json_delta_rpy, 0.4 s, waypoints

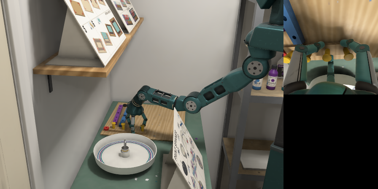R 656 120 34, 0 0 -100, -100 5 0, 51, tips 0 -29 152, 33 19 153, -30 17 158. Base. Camera -344 1258 869, 59 -71 -39, -76 -65 1

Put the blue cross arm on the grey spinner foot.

{"arm": {"position": {"x": -10.9, "y": -1.7, "z": -1.5}, "rotation": {"roll": -0.1, "pitch": 0.1, "yaw": 1.0}, "grip": 0.24, "thumb": {"thumb_x": 0.0, "thumb_y": -1.1, "thumb_z": 1.0}, "index": {"index_x": 1.5, "index_y": 0.7, "index_z": 0.0}, "middle": {"middle_x": 11.1, "middle_y": -5.9, "middle_z": -2.4}}}
